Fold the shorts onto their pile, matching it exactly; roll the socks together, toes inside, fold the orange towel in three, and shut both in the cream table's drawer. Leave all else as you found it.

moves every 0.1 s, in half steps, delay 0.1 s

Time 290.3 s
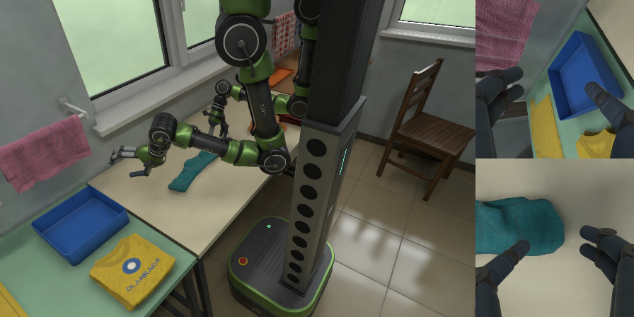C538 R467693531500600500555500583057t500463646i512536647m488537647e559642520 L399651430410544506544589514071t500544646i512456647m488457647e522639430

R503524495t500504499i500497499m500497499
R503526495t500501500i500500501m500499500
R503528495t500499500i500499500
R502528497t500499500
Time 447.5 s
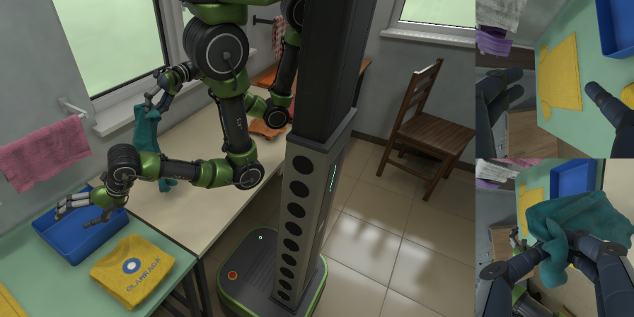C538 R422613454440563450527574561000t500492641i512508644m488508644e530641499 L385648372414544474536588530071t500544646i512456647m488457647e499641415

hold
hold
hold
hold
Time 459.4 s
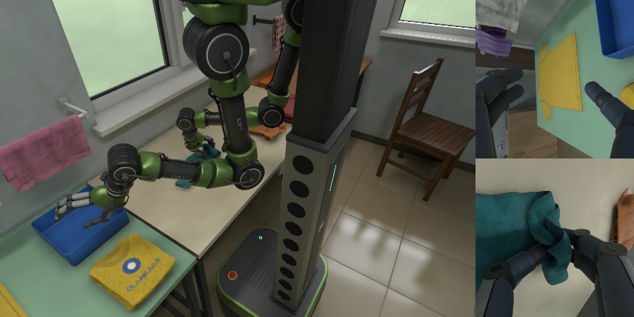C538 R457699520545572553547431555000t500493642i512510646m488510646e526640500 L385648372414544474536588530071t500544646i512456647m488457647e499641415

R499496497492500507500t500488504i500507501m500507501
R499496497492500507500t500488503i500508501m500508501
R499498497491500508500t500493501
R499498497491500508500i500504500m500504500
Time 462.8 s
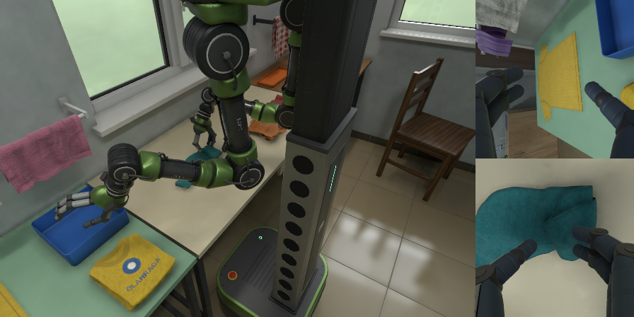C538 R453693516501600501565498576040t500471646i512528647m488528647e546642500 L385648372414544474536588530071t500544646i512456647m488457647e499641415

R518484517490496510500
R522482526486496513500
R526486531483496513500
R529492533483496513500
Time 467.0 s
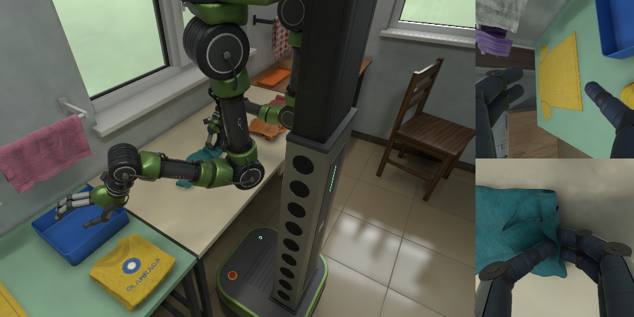C538 R462703526487598484561521576002t500492641i512511644m488511644e549642498 L385648372414544474536588530071t500544646i512456647m488457647e499641415

R498500496495500504500t500507498i500493498m500493498
hold
R499500497496500502500t500512494i500489496m500489496
R500498496i500488496m500488496
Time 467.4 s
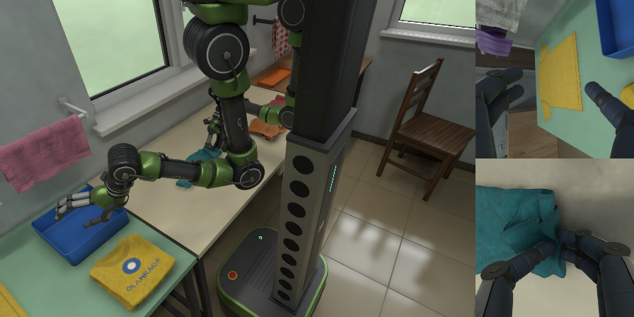C538 R461703525485597481561524576000t500493641i512510644m488510644e549642498 L385648372414544474536588530071t500544646i512456647m488457647e499641415

R500498496498500503500t500516492i500485494m500485494
R500498496t500517491i500484493m500484493
hold
Ri500485493m500485493
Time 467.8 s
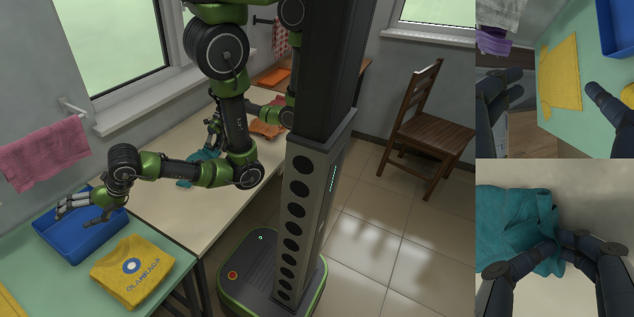C538 R461703524483597480560526576000t500493641i512510645m488509645e550642498 L385648372414544474536588530071t500544646i512456647m488457647e499641415

hold
Ri500484493m500484493
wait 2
Rt500517491
hold
R501500498
hold
Rt500518490
hold
Rm500484492
hold
R500498500
R500496500
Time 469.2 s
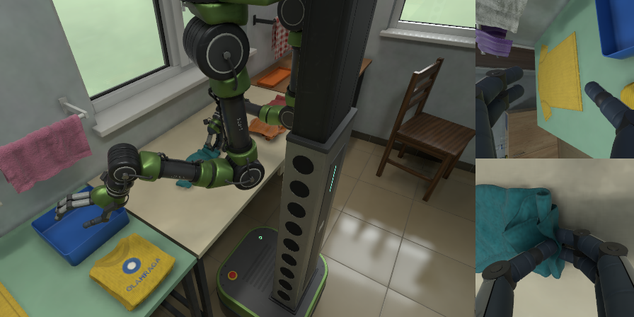C538 R461703524483597480560526576000t500494641i512509645m488509645e550642498 L385648372414544474536588530071t500544646i512456647m488457647e499641415

R501492498501500498500
R501486498505500496500
R501482498507498495500
R501480498508498493500
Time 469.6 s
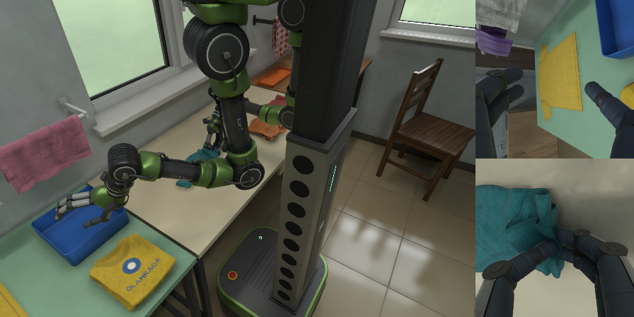C538 R461701524485597482561524576000t500494641i512509645m488509645e550642498 L385648372414544474536588530071t500544646i512456647m488457647e499641415

R501478498509498492500i500484492
R499480497513498489500
R499482495517500487500
R494484490521500484500
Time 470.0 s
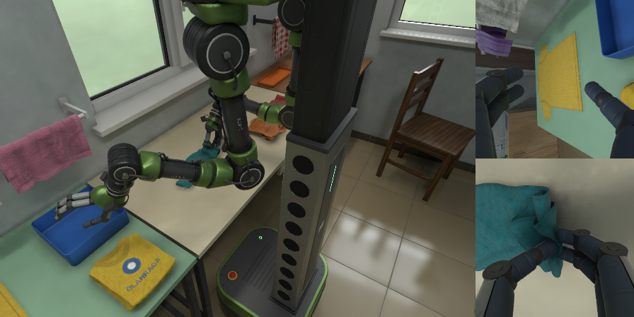C538 R461698524491599489561515578000t500495641i512509645m488509645e550642498 L385648372414544474536588530071t500544646i512456647m488457647e499641415

R491484488523500483500t500517491
R490486485523500483500
R490488485523500483500
R490492485523500483500
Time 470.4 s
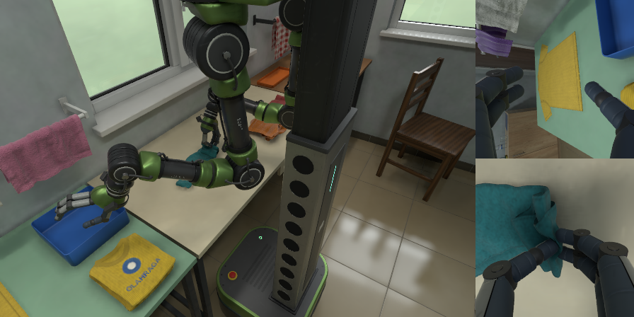C538 R459696522502600503561497579000t500495641i512509645m488509645e548642499 L385648372414544474536588530071t500544646i512456647m488457647e499641415

R490494485523500481500i500483492
R490494485523500481500
R489496482524500482500
R489498482523500483500
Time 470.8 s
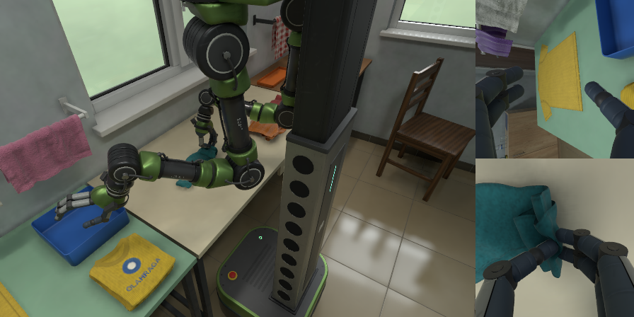C538 R458695520514598517560478577000t500495641i512510645m488509645e544642501 L385648372414544474536588530071t500544646i512456647m488457647e499641415

R489498482523500483500
R489500482522500482500m500483492
R488502484524500482500
R489504482524500482500
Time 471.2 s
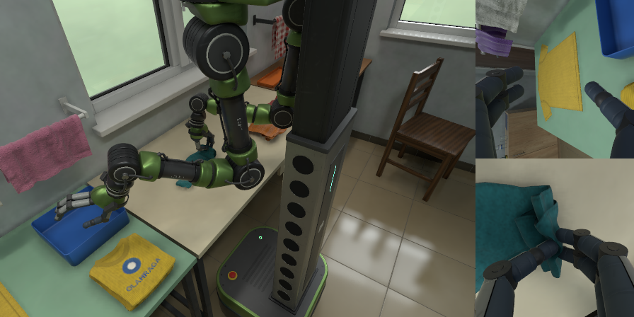C538 R455695517526591533556458572000t500495641i512510645m488509645e536642501 L385648372414544474536588530071t500544646i512456647m488457647e499641415

R489504482524500482500
R489506482522500482500
R491508483522500482500
R490510485523500483500
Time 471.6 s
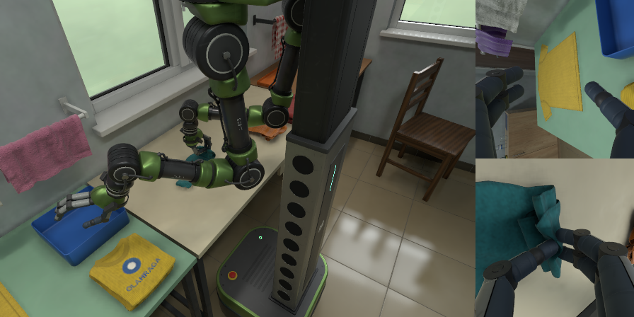C538 R453696514536581546550442564000t500495641i512510645m488509645e528641500 L385648372414544474536588530071t500544646i512456647m488457647e499641415

R490512485523498483500
R490514485521498484500
R494512487517500487500
R494510490512500491500
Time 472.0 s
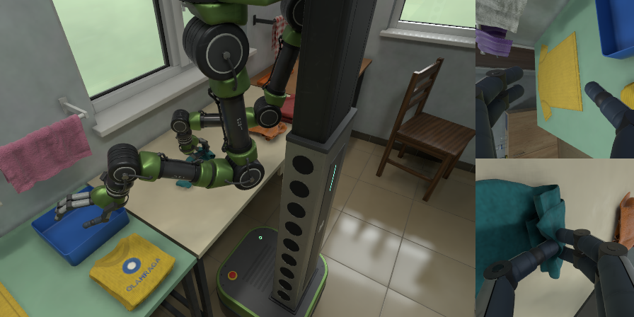C538 R451698512543571556544430556000t500496641i512510645m488509645e522639498 L385648372414544474536588530071t500544646i512456647m488457647e499641415

R497506494507500495500
R499504497504500498500
hold
hold
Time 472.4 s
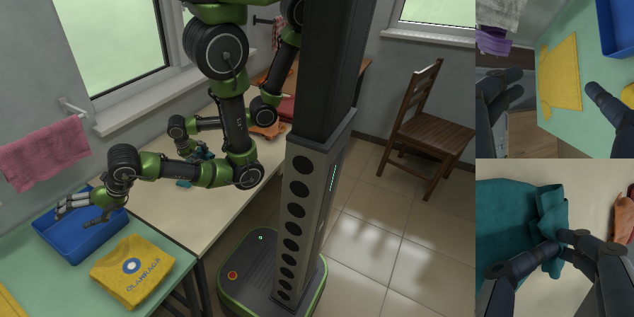C538 R451699511545567559541426553000t500496641i512510645m488509645e518638497 L385648372414544474536588530071t500544646i512456647m488457647e499641415

hold
R499502497
Rt500515492i500484493m500484493
R499502495494500503500t500513493i500485493m500486493
R499500497488500509500t500510495i500488495m500488495
R501496498482500515500t500506498i500491497m500492497
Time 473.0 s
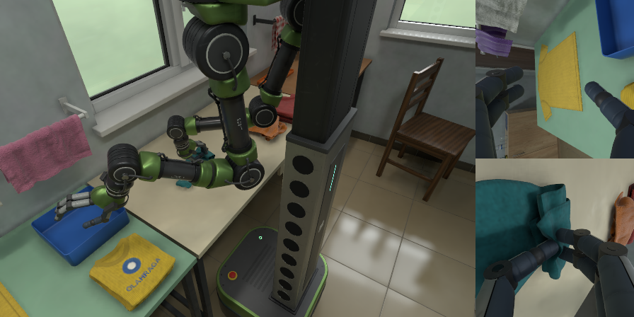C538 R450699510545569557542427554000t500495641i512510645m488509645e518638497 L385648372414544474536588530071t500544646i512456647m488457647e499641415

R501494498478500518500t500504499i500493497m500493497
R501494498479500516500t500501500i500495498m500496498
R501494498480500514500t500494502i500502500m500502500
R499498497487500511500t500489504i500506501m500507501
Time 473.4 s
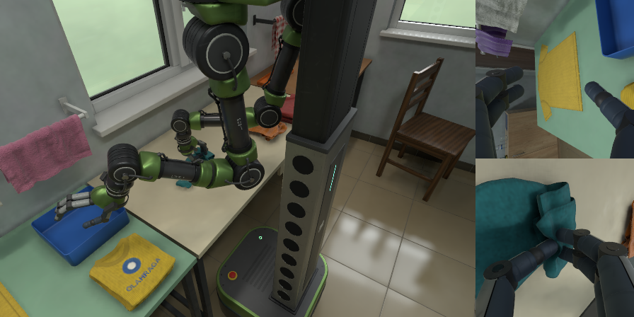C538 R450699510538578549548438562000t500495642i512510646m488509646e523639499 L385648372414544474536588530071t500544646i512456647m488457647e499641415

R499498497491500508500t500489503i500507501m500507501
R499500497493500505500t500489502i500508501m500508501
R499500497493500505500t500494501i500504501
R499498495491500508500t500495500i500505500m500505500
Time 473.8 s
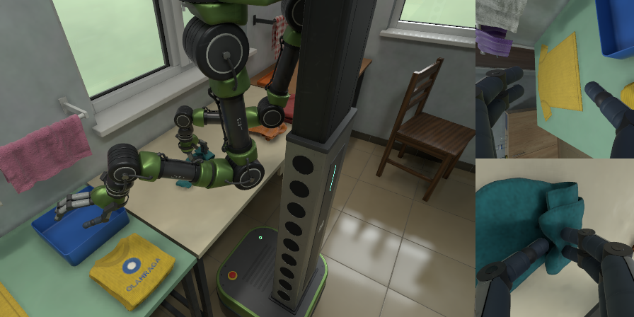C538 R449699509533584543551446566018t500482645i512517647m488517646e526640500 L385648372414544474536588530071t500544646i512456647m488457647e499641415

R499498495490500510500t500496500i500504500m500504500
R499498495487500511500t500496500i500505500m500504500
R498498496487500511500t500497500m500504500
R498498496485500510500t500496500i500504500m500504500
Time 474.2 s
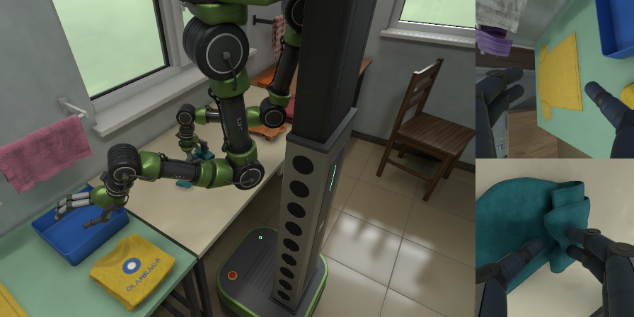C538 R448699508529588538554452569027t500477646i512521647m488521647e528641500 L385648372414544474536588530071t500544646i512456647m488457647e499641415

R496498495485500510500i500503500m500504500
R499498495483500513500t500497500i500503500
R500500496482500515500
R502500497478500518500
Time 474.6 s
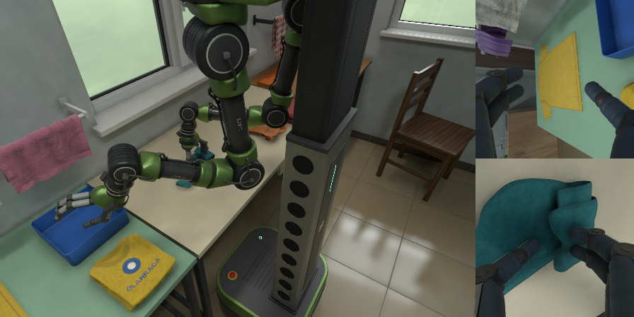C538 R447699507523593529557463573035t500474646i512525647m488525647e531641501 L385648372414544474536588530071t500544646i512456647m488457647e499641415

R501500498476500518500t500499500m500501500
R501500498476500518500
R500498500477500519500
R500490500482500515500
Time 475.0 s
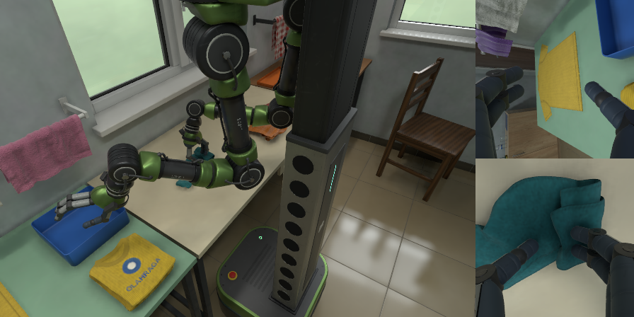C538 R447699506511598514560483578037t500472646i512526647m488526647e538642501 L385648372414544474536588530071t500544646i512456647m488457647e499641415

R502482501487500511500i500501500m500501500
R503476499492500507500
R504476500493500505500
R504478500495500504500
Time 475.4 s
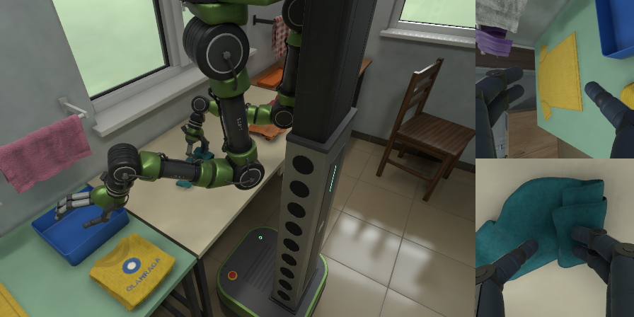C538 R447696506504600506561493579038t500472646i512527647m488527647e540642501 L385648372414544474536588530071t500544646i512456647m488457647e499641415

R502480501495500504500t500499500
R502482501495500504500
R502486501
hold
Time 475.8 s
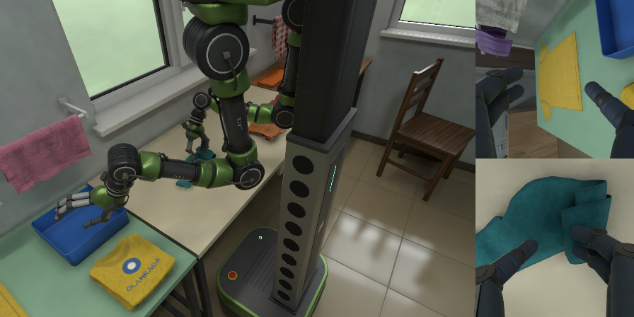C538 R447693506501600502561497579039t500471646i512527647m488527647e541642501 L385648372414544474536588530071t500544646i512456647m488457647e499641415

hold
hold
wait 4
R506494506496500502500
R509490512493498505500
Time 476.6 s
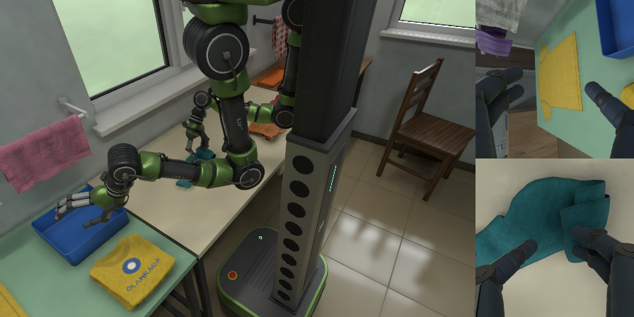C538 R447692506501600502561498579039t500471646i512527647m488527647e541642501 L385648372414544474536588530071t500544646i512456647m488457647e499641415

R516486521489496507500
R521484528488496509500
R526486536484496512500
R526492538483494513500
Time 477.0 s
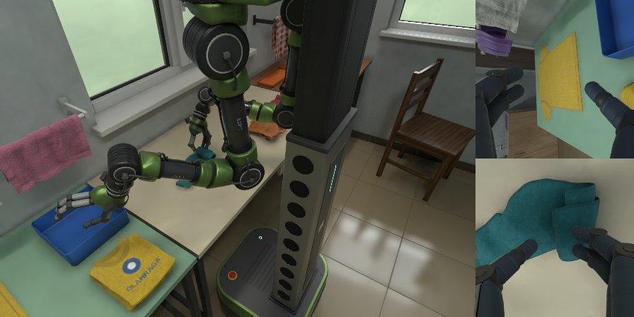C538 R449690510496600495560506580039t500471646i512527647m488527647e543642501 L385648372414544474536588530071t500544646i512456647m488457647e499641415

R527500537483494513500
R527504534484494512500
R524508527485496510500
R516508521489496507500
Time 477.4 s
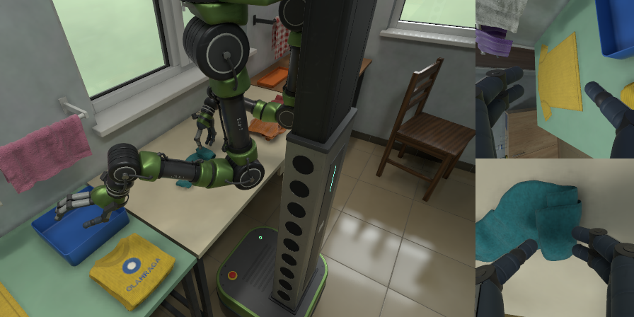C538 R453690516489598484556520581039t500471646i512527647m488527647e546642500 L385648372414544474536588530071t500544646i512456647m488457647e499641415

R509506512
hold
hold
hold
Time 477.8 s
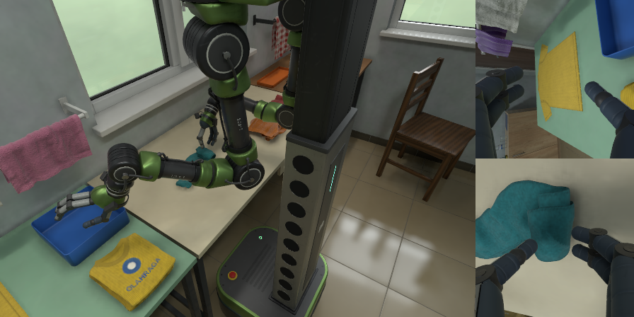C538 R455691518487597480554524581039t500471646i512527647m488527647e546642500 L385648372414544474536588530071t500544646i512456647m488457647e499641415

R504502500
R506506501
R510512503501502498500
R509514505504502498500
R509518505
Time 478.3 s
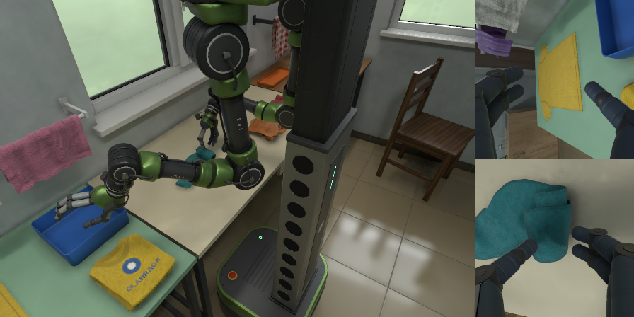C538 R456693519487597481555523580039t500471646i512527647m488527647e547642500 L385648372414544474536588530071t500544646i512456647m488457647e499641415

R510520503504502498500
R508524502
R504524500503502499500t500501500i500498500m500499500
R503524499i500499500
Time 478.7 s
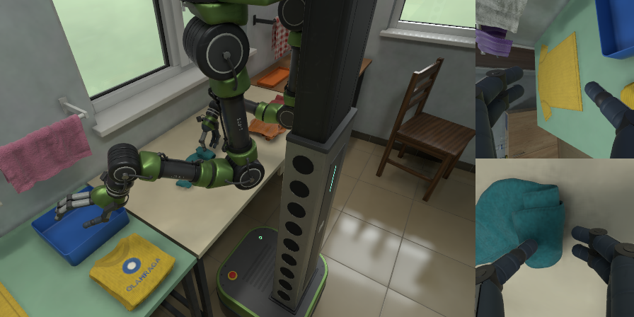C538 R457696519488598482556521580039t500471646i512527647m488527647e548642499 L385648372414544474536588530071t500544646i512456647m488457647e499641415

R503524499
R501524498t500501500m500499500
R501522498
R501516498
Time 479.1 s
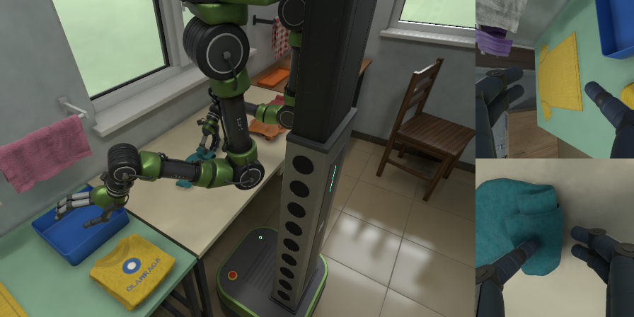C538 R457701519488598483556521580037t500472646i512526647m488526647e548642499 L385648372414544474536588530071t500544646i512456647m488457647e499641415

R501512498499500502500
hold
hold
hold
